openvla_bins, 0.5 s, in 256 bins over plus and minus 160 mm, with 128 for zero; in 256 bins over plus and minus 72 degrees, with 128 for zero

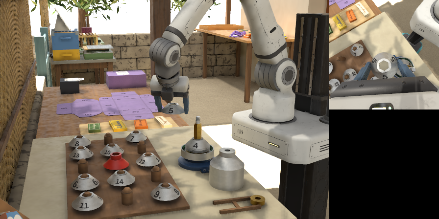R 27 -3 1296, 12 70 70, 97 7 -23, 76. Camera 511, -1 -96 -27

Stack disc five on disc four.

183 142 104 127 131 129 153
